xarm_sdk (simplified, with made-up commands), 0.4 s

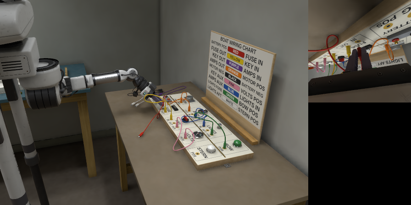R 782 320 66, 63 -37 -68, 50 86 0, 11. Base. Camera 351 -925 700, 27 86 -43, 95 -30 -1
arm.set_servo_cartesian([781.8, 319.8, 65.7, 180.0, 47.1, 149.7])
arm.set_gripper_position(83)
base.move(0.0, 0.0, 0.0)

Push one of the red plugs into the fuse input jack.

arm.set_servo_cartesian([781.8, 319.6, 60.2, 180.0, 47.0, 149.8])
arm.set_gripper_position(4)
base.move(0.0, -0.1, 0.0)
